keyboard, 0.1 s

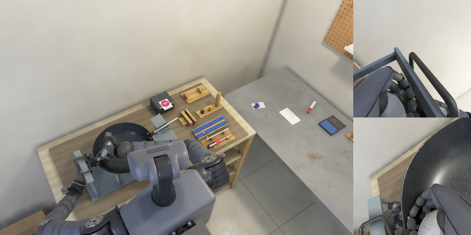R -387 1302 759, -81 48 -33, -4 52 86, 0, tips 17 35 106, 19 53 107, 7 43 67, -10 40 59, -21 40 53. L -390 1300 760, 82 -35 46, 53 14 -84, 0, tips 17 -36 106, 19 -54 107, 7 -44 65, -10 -43 57, -22 -41 52. Base. Camera 1478, 1 78 62, 100 -2 0

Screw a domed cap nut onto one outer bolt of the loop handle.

R> k6 e3 l2 thumb 0 1 -1 middle 0 0 -1 little 0 1 -1
